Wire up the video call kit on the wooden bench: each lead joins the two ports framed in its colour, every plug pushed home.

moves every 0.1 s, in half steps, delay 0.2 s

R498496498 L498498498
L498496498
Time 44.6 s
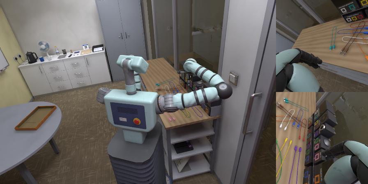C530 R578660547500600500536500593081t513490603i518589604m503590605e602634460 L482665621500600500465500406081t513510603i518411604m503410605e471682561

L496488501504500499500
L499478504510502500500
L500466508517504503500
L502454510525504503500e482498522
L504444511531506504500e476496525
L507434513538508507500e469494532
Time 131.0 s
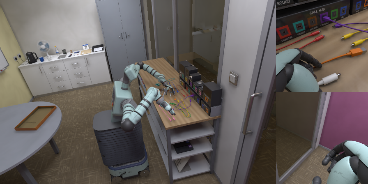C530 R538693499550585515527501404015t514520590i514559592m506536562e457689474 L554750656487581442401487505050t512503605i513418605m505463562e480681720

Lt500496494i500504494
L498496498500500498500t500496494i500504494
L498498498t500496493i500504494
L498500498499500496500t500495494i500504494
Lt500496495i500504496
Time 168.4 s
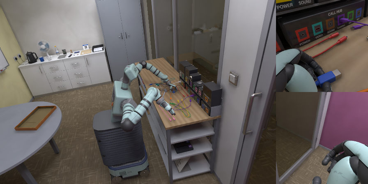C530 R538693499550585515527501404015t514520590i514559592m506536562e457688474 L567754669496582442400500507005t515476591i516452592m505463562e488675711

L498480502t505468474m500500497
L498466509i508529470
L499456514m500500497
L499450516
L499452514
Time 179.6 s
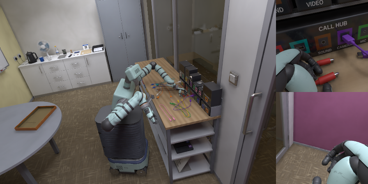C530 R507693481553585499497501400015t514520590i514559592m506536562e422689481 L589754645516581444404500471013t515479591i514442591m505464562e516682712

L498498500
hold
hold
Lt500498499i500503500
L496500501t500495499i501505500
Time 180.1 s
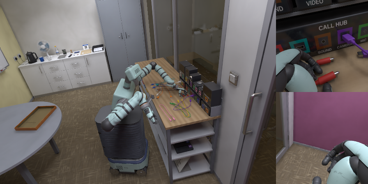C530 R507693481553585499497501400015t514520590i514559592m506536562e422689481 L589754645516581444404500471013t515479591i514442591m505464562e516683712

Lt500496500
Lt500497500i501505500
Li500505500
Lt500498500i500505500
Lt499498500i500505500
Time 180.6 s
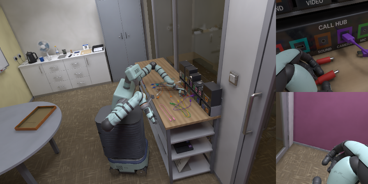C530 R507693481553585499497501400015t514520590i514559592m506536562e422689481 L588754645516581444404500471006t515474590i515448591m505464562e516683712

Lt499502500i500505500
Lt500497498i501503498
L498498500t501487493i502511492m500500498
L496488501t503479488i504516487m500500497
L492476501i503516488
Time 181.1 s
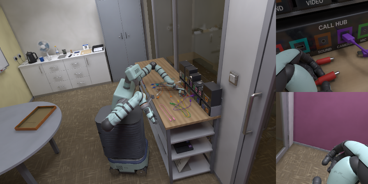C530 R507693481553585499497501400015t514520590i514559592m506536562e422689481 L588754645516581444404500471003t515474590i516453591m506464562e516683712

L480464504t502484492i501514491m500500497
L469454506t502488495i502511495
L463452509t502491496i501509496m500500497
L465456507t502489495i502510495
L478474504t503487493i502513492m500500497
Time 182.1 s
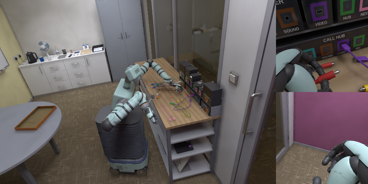C530 R507693481552585499497501400015t514520590i514559592m506536562e422689481 L580742646516581444404500471001t515472590i517453592m506464554e508676718

hold
hold
hold
L498470502502488500500e500480490
L497444505502474500500
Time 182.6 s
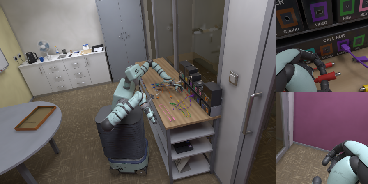C530 R507693481553585499497501400015t514520590i514559592m506536562e422689481 L580742646516581444404500471001t514472590i520454591m506463553e508676718

L496436513502462502500t504490495
L497442527504452501500t504487494i498511493
L498462545504446501500t505485492i499513491
L499484559503446504500t505483490i500515489
L499494567503446504500t505481488i503517488
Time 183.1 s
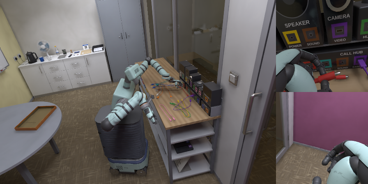C530 R507693481553585499497501400015t514520590i514559592m506536562e422688481 L580729651533583454418500442001t514472590i518454591m506463553e507669715

L499496569505446503500t503479487i504518487e505484483
L499496567505446503500t502478486i504518486
L499498567503446504500t502479487i505519486
L499498569503444504500
L500500567503444506500
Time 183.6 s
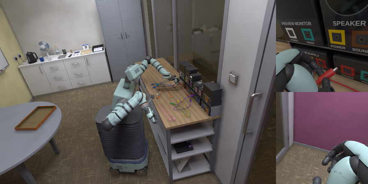C530 R507693481553585499497501400015t514520590i514559592m506536562e422689481 L581728670547585477457500410000t518471589i516454591m506463553e506666713

L502514563503446506500
L502534555501448504500
L505558536500458502500
L509572517500470502500t500482489i505518487
L518564509500482502500i504517487
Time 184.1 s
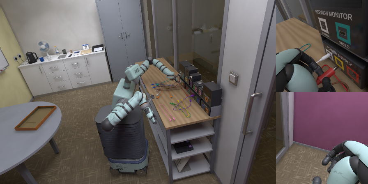C530 R507693481553585499497501400015t514520590i514559592m506536562e422689481 L582734687549587502506500400000t519471589i516454591m506463553e511666708

L525544505500492502500i504518487
L523522506500498500500t500480487i505519485
L517508505
Lt500481489i505518486
Lt499485492i504515490m500499499
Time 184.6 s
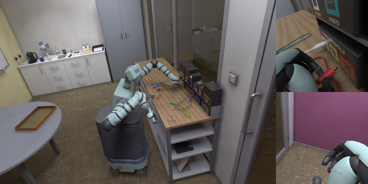C530 R507693481553585499497501400015t514520590i514559592m506536562e422689481 L588747689547588509518500402000t519471589i516454591m506463553e520674702

Lt498489495i502512493m500499498
L500496502t498492496i502510494m500499499
hold
L498498500t500490495m500500501
hold
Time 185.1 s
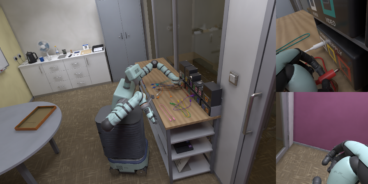C530 R507693481553585499497501400015t514520590i514559592m506536562e422689481 L589747689547588509518500402002t516472590i517453592m506461552e520675701

hold
L503496504
L509496504500498498500
L509498502
L507498503
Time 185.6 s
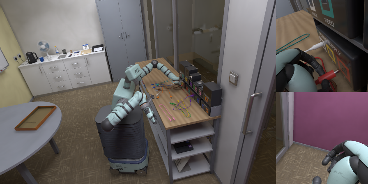C530 R507693481553585499497501400015t514520590i514559592m506536562e422689481 L589747689547588509518500402002t516472590i517454592m506462552e520675701

L505496503
L504496501
hold
Lt502489495i501511493
Lt502487493i502513491
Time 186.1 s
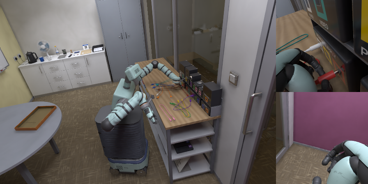C530 R507693481553585499497501400015t514520590i514559592m506536562e422689481 L591748689547588509518500402002t515472590i517453592m506462552e521675700

Lt502484491i502515489
L500496502t503481489i504517487
L504494501501500496500t503479488i504518486
L506494501502500491500t504479487i505519485
L508494500502500487500t504479487
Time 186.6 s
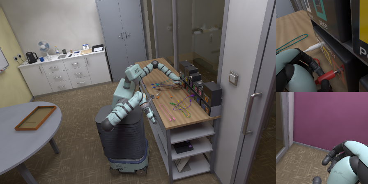C530 R507693481553585499497501400015t514520590i514559592m506536562e422689481 L591748689547588509518500402001t515472590i516454591m506462552e521676700

L512494500502502487500
L516496499500502492500
L518496499501500496500
L520496500
L522496500
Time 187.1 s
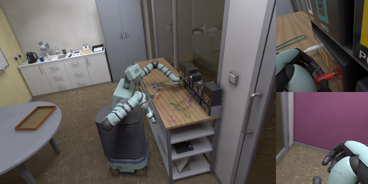C530 R507693481553585499497501400015t514520590i514559592m506536562e422689480 L593747689555583510518500402001t514471589i516453591m506462552e522676700

hold
hold
L510494500
hold
Lt504485492i504517489
L508496500t501495498i501507497
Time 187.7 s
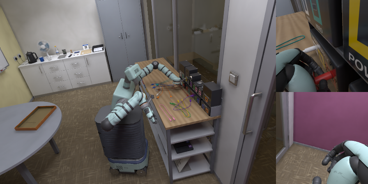C530 R507693481553585499497501400015t514520590i514559592m506536562e422688480 L595747689555583511519500402000t513470589i515452591m506462552e523677698

L506496501t500501500i500501500
L502498502t501501500i500499500
L498496500t501502500i500499499
L488482500
L477468498t500502500
L469458496t500501500
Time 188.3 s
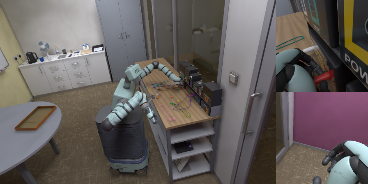C530 R508693481552585499497501400015t514520590i514559592m506536562e422689480 L596747689555583511518500402004t513472589i515449592m506462552e523677699

L465458488t501499501i500498500m500501504
L478472461500500498500t502499501m500502506
L496488436501500496500m500502506
L513504418501500494500t501500501m500501506
L522512412501500494500
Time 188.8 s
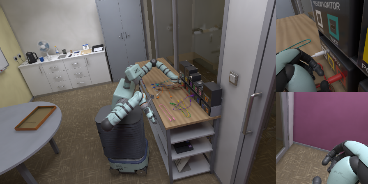C530 R507693481553585499497500400015t514520590i514559592m506536562e422689481 L589738683557582510518500402004t514473590i515448591m506463557e519670700

L524512412500500492500
L524512414500502492500
L524512414500502492500
L523514418500500492500
L518510434501500494500
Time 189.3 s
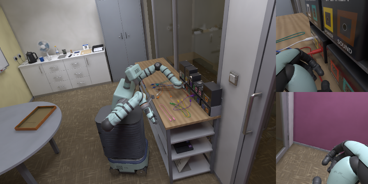C530 R507693481553585499497501400015t514520590i514559592m506536562e422689481 L596742659562578512518500402004t514473590i515448592m506464562e528674680

L512506455501502496500
L505500481
hold
L498496502
hold
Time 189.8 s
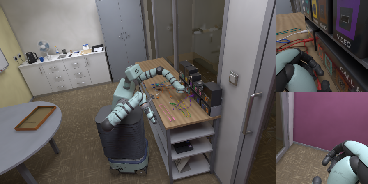C530 R507693481553585499497501400015t514520590i514559592m506536562e422689481 L600744645565575512518501402004t514473590i515448592m506464562e531680665

L500500502
L505508503500500498500
L509516506
L511522506500500498500
L511524504499500496500
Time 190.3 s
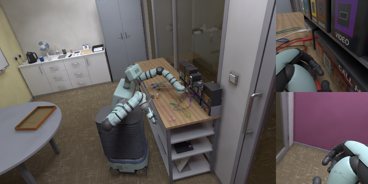C530 R507693481553585499497501400015t514520590i514559592m506536562e422689481 L601746645565575512518500402004t514473590i515448592m506464562e532681665

L507522505
L503518504
L498516502
L496512501
L488512500m500499502
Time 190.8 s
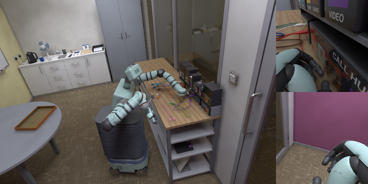C530 R507693481553585499497501400015t514520590i514559592m506536562e422689481 L604752646567573512518500402004t514473590i515448592m506464561e533687664

L482512501
L478510502499500504500
L472504501498500509500m499500503
L457500500497500515500m499500503
L449500499496498521500t498500500
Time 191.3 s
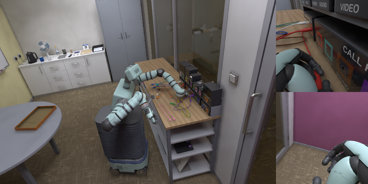C530 R507693481552585499497501400015t514520590i514559592m506536562e422688480 L600754646565575512517500402005t516473591i515448591m506463561e533686664

L453496501496498521500m500500503
L465492500495500519500t497500500
L488482500i499500500
L509468502i499501500
L509452504t500501500m500500499
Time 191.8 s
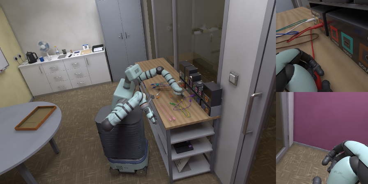C530 R507693481553585499497501400015t514520590i514559592m506536562e422689481 L589753645551585509518500402005t514473591i515448592m505464564e532681668

L500446502t501500500
L494454501
L494466501m500500499
L496482503
hold
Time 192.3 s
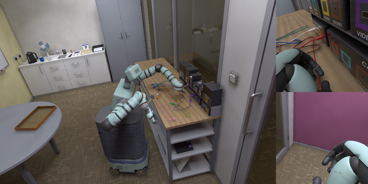C530 R507693481553585499497501400015t514520590i514559592m506536562e422689481 L590743645551585509518499402004t514473591i515448592m505464563e529674669

hold
hold
L497496494498516502500t500503500i500497500
L493498485497534505500t500506500i499494500
L490498480497546507500t500505500
L489498476497554507500
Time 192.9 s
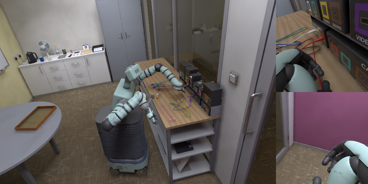C530 R507693481553585499497501400015t514520590i514559592m506536562e422689481 L590741644551586506513499401005t514473591i515448592m505464563e529673670

L489498472495556507500
L490498469495556507500
L490498469495558505500
L488498468494558501500
L488500468492558500500
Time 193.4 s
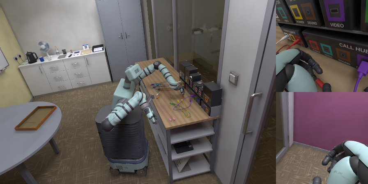C530 R507693481553585499497501400015t514520590i514559592m506536562e422689481 L587741636541589480464496407012t514478591i514443592m505464563e526670680

L489500465492558500500
L489498465491556498500
L487498464491556496500
L487498462493558493500
L489500461493556493500
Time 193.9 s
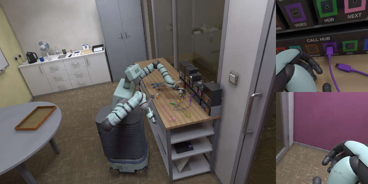C530 R507693481553585499497501400015t514520590i514559592m506536562e422689481 L584741625523587456420492440012t514478591i514442592m505464563e524673692

L489500461492556491500
L489500461492554487500
L490498471494542489500
L494498481495528493500
L496498491495516497500
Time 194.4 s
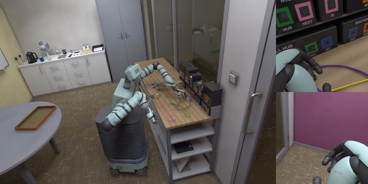C530 R507693481553585499497501400015t514520590i514559592m506536562e422689481 L580742613503583444401497490012t514478591i514442592m505464563e524679698

hold
hold
B500501500
B500508500
B500522501
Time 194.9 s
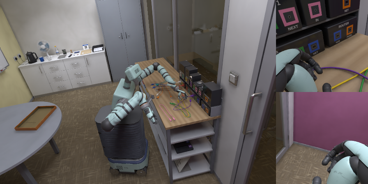C530 R507693481553585499497501400015t514520590i514559592m506536562e422689481 L579742610498581442400500504012t514478591i514442592m505464563e524681699

B500536501
B500547502
B500555503
B500557503
B500554502
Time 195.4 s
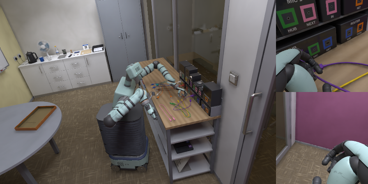C530 R510693495553585499498501400015t514520590i514559592m506536562e425688495 L581742625498582442400500504012t514478591i514442592m505464563e525681714

B500547502
B500536502
B500522502
hold
hold
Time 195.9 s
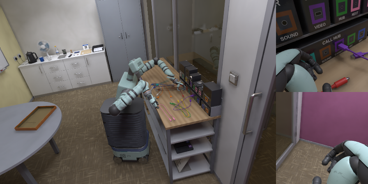C530 R514692525552585499498500400015t514520590i514559592m506536562e429689522 L585742654498581442400500503012t514478591i514442592m505464563e528681741

hold
hold
hold
hold
hold
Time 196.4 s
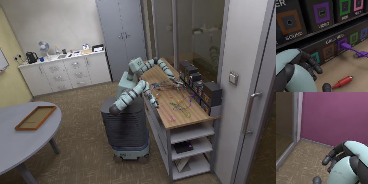C530 R515693525553585500498501400015t514520590i514559592m506536562e430689524 L585742655499582442400500503012t514478591i514442592m505464563e528681743

hold
hold
hold
L500506490500498500500
L501516475500496500500
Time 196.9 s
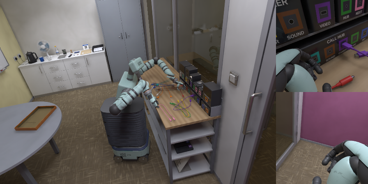C530 R515693525553585500499501400015t514520590i514559592m506536562e430689524 L585742656499581442400500503012t514478591i514442592m505464563e528681743

L504524465500496500500
L505528460500494500500
L504528465
L501528475498496498500
L500522488
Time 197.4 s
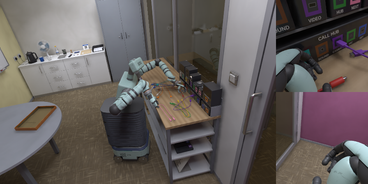C530 R515693525553585500498501400015t514520590i514559592m506536562e430689524 L586747648500582442400500499012t514478591i514442592m505464563e533685737

L499518496
L498512500500500500500
L498506500
hold
hold
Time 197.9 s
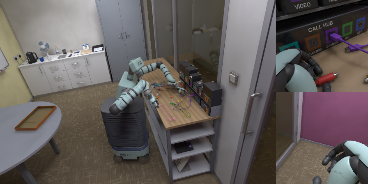C530 R515693525553585500499501400015t514520590i514559592m506536562e430689524 L587754644502581442400500497012t514478591i514442592m505464562e535691733

hold
Lt500497500i500503500
Lt500495500i500505500
L496498503
Li501505500
Li501505500
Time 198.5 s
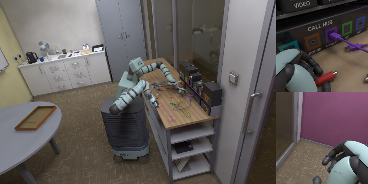C530 R515693525553585500499501400015t514520590i514559592m506536562e430689524 L587754644502581442400500498009t515476591i514445592m505464562e535691733

Lt500499500i501505500
Lt500498500i500505500
Lt500502500i500501500
Lt501493496i502508495m500500499
Lt502484490i504515489m500500497
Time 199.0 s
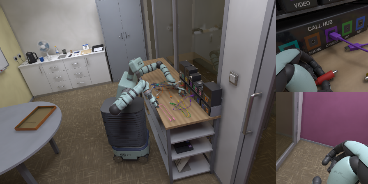C530 R515693525553585500499501400015t514520590i514559592m506536562e430689524 L587754644501581442400500498003t515473591i515451592m505464562e535691733

Lt503478486i504519485
Lt502483490i503515490m500500497
Lt502485493i503514492m500500497
hold
Lt501489495i502511494m500500497
